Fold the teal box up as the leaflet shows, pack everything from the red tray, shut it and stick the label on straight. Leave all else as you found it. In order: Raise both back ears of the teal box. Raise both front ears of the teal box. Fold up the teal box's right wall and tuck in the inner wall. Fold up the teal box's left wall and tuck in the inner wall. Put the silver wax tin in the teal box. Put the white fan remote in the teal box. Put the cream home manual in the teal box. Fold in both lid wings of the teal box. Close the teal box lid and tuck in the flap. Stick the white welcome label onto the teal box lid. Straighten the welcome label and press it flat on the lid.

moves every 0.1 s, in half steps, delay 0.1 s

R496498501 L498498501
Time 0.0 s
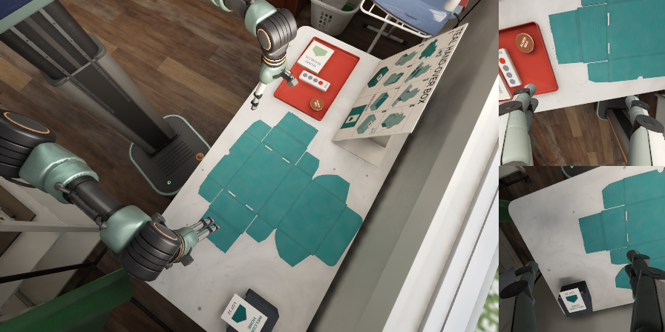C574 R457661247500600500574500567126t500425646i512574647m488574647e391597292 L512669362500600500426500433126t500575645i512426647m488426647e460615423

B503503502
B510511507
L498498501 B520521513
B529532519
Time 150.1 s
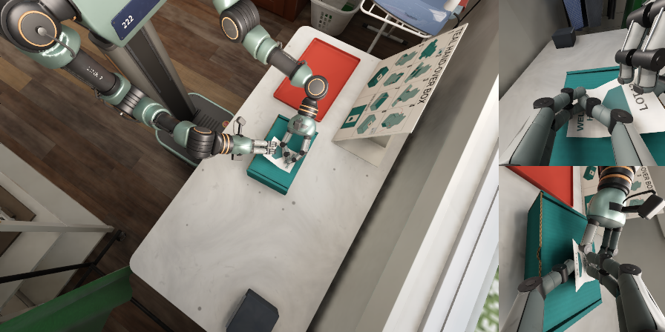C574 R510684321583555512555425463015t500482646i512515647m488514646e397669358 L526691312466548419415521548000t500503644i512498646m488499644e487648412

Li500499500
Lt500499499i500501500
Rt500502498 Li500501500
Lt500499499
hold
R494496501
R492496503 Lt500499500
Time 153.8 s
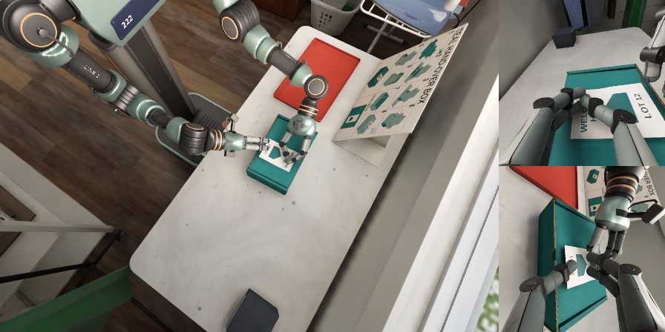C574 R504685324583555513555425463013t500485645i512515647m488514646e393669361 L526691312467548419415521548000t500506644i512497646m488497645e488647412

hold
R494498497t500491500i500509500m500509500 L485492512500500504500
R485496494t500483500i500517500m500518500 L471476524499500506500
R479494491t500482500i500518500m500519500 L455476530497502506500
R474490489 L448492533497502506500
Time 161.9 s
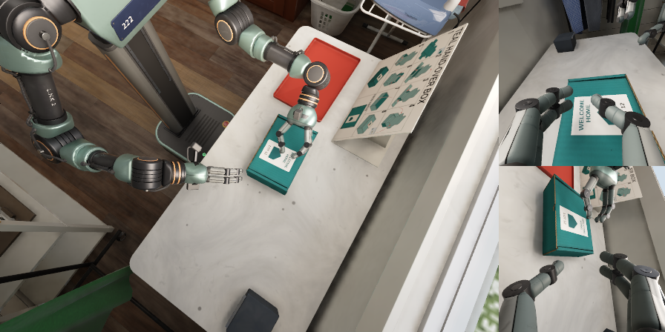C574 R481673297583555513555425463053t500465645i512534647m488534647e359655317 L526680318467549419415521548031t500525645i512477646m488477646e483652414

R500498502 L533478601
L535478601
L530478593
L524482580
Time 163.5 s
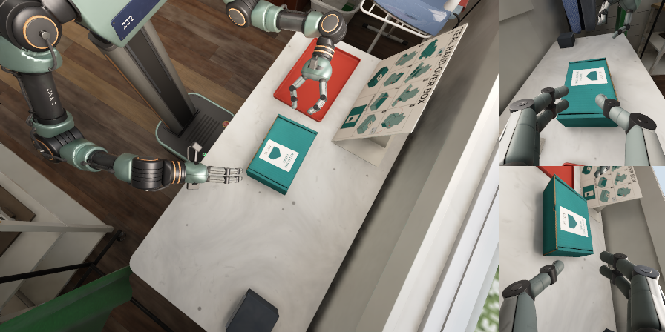C574 R481673297583555513555425463053t500465645i512534647m488534647e359655317 L537673350467549419415521548039t500529645i512473646m488473646e490658439

done
